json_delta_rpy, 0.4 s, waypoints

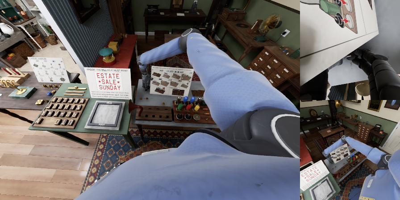R 899 -280 30, 5 -14 -99, -68 72 -13, 14, tips 0 -19 175, 15 19 178, -15 17 177. Base. Head -20 54. Camera 127 -30 890, 54 -20 -82, -34 -94 0

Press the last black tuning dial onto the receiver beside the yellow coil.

{"arm": {"position": {"x": -25.6, "y": 31.4, "z": 67.2}, "rotation": {"roll": 0.1, "pitch": 0.1, "yaw": 0.0}, "grip": 0.00, "thumb": {"thumb_x": 0.0, "thumb_y": 22.6, "thumb_z": -10.6}, "index": {"index_x": 0.0, "index_y": -20.4, "index_z": -8.4}, "middle": {"middle_x": 0.0, "middle_y": -17.0, "middle_z": -7.5}}}
